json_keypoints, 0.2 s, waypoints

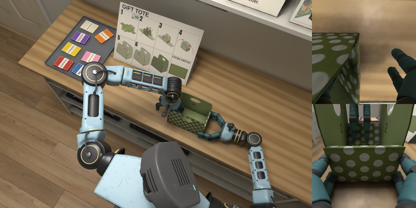R 453 -66 833, -2 98 -17, 100 2 0, 103, tips 19 -58 131, 19 61 131, -19 60 132, -19 -58 132. L 438 113 846, 0 0 -100, -2 100 0, 90, tips 19 53 132, 19 -53 132, -19 -52 132, -19 52 132. Base. Camera -18 -29 1929, 38 18 -91, 45 -89 1
{"right": {"points": [455.6, -184.4, 853.8, 391.0, -67.8, 833.0, 514.2, -64.8, 832.8], "thumb": [18.7, -58.5, 131.2], "index": [18.6, 60.9, 131.2], "middle": [-18.6, 60.0, 131.5], "ring": [-18.6, -58.3, 131.9]}, "left": {"points": [438.4, 112.3, 966.3, 436.8, 167.4, 846.5, 439.5, 57.8, 846.2], "thumb": [18.6, 53.3, 131.8], "index": [18.6, -52.6, 131.5], "middle": [-18.6, -52.5, 131.6], "ring": [-18.6, 52.2, 131.8]}, "base": [0.0, 0.0, 0.000]}

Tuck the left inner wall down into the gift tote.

{"right": {"points": [456.0, -184.2, 853.5, 398.5, -67.5, 832.8, 507.2, -64.7, 832.4], "thumb": [18.7, -30.5, 133.6], "index": [18.6, 17.8, 132.6], "middle": [-18.6, 16.3, 132.3], "ring": [-18.6, -16.3, 131.6]}, "left": {"points": [438.5, 120.9, 953.9, 437.2, 169.6, 833.9, 439.7, 72.6, 833.8], "thumb": [18.6, 49.0, 132.1], "index": [18.6, -43.6, 132.5], "middle": [-18.6, -43.5, 132.6], "ring": [-18.6, 44.2, 132.8]}, "base": [0.0, 0.1, 0.000]}
